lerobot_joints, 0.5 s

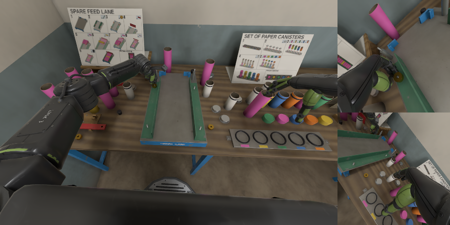R joints -26 81 49 127 93 -77 7, 366 -349 295, -1 0 -100, 91 42 -1, 96, tips 15 -12 123, 21 106 124, 4 106 125, -13 107 122, -28 104 102. L joints 74 17 -85 50 59 -54 39, 681 131 72, -8 0 -100, -100 5 8, 0, tips 6 -50 116, 25 -62 125, 6 -55 123, -10 -43 56, -22 -42 51. Torso joints 473. Base. Head 3 55. Camera 99 3 610, 57 3 -82, 5 -100 0
{"right_j1.pos": -26.1, "right_j2.pos": 81.2, "right_j3.pos": 49.4, "right_j4.pos": 126.7, "right_j5.pos": 92.8, "right_j6.pos": -76.6, "right_j7.pos": 7.2, "right_grip.pos": 100, "right_thumb_x.pos": 15.0, "right_thumb_y.pos": -12.1, "right_thumb_z.pos": 123.0, "right_index_x.pos": 21.1, "right_index_y.pos": 105.7, "right_index_z.pos": 124.2, "right_middle_x.pos": 4.0, "right_middle_y.pos": 106.4, "right_middle_z.pos": 125.3, "right_ring_x.pos": -12.5, "right_ring_y.pos": 106.8, "right_ring_z.pos": 121.6, "right_little_x.pos": -28.2, "right_little_y.pos": 104.4, "right_little_z.pos": 102.2, "left_j1.pos": 74.5, "left_j2.pos": 17.2, "left_j3.pos": -85.2, "left_j4.pos": 50.5, "left_j5.pos": 58.5, "left_j6.pos": -53.8, "left_j7.pos": 38.8, "left_grip.pos": 0, "left_thumb_x.pos": 6.0, "left_thumb_y.pos": -50.4, "left_thumb_z.pos": 115.7, "left_index_x.pos": 24.6, "left_index_y.pos": -62.2, "left_index_z.pos": 125.5, "left_middle_x.pos": 5.9, "left_middle_y.pos": -55.0, "left_middle_z.pos": 122.9, "left_ring_x.pos": -10.0, "left_ring_y.pos": -42.9, "left_ring_z.pos": 55.8, "left_little_x.pos": -21.8, "left_little_y.pos": -41.8, "left_little_z.pos": 51.0, "t1.pos": 472.7, "forward.pos": 0.0, "left.pos": 0.0, "turn_left.pos": 0.0, "pan.pos": 2.9, "tilt.pos": 54.9}

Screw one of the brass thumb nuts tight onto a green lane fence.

{"right_j1.pos": -25.9, "right_j2.pos": 80.6, "right_j3.pos": 49.8, "right_j4.pos": 127.1, "right_j5.pos": 92.8, "right_j6.pos": -77.2, "right_j7.pos": 7.1, "right_grip.pos": 100, "right_thumb_x.pos": 14.9, "right_thumb_y.pos": -12.0, "right_thumb_z.pos": 123.1, "right_index_x.pos": 21.1, "right_index_y.pos": 105.6, "right_index_z.pos": 124.3, "right_middle_x.pos": 3.9, "right_middle_y.pos": 106.3, "right_middle_z.pos": 125.3, "right_ring_x.pos": -12.6, "right_ring_y.pos": 106.7, "right_ring_z.pos": 121.6, "right_little_x.pos": -28.2, "right_little_y.pos": 104.3, "right_little_z.pos": 102.2, "left_j1.pos": 74.6, "left_j2.pos": 17.4, "left_j3.pos": -85.3, "left_j4.pos": 51.0, "left_j5.pos": 58.4, "left_j6.pos": -54.2, "left_j7.pos": 39.1, "left_grip.pos": 0, "left_thumb_x.pos": 18.2, "left_thumb_y.pos": -65.7, "left_thumb_z.pos": 109.8, "left_index_x.pos": 20.5, "left_index_y.pos": -38.6, "left_index_z.pos": 117.3, "left_middle_x.pos": 5.0, "left_middle_y.pos": -40.4, "left_middle_z.pos": 116.0, "left_ring_x.pos": -10.4, "left_ring_y.pos": -42.6, "left_ring_z.pos": 55.9, "left_little_x.pos": -21.4, "left_little_y.pos": -41.8, "left_little_z.pos": 51.0, "t1.pos": 472.7, "forward.pos": -0.1, "left.pos": -0.1, "turn_left.pos": 0.0, "pan.pos": 2.9, "tilt.pos": 54.9}
